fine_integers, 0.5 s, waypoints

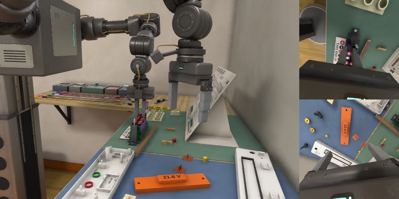R 570 -321 193, 0 -1 -100, -50 86 -1, 110. L 426 37 68, 0 0 -100, 99 -14 0, 16. Camera 494 -833 337, -3 97 -23, 100 4 3
57043,-32072,19309,-8212,30311,-89,11000,42611,3709,6814,-23728,-20569,-20,1554

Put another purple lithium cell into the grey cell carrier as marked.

57044,-32077,19287,-8211,30313,-87,11000,42581,3686,6127,-23744,-20563,-33,973
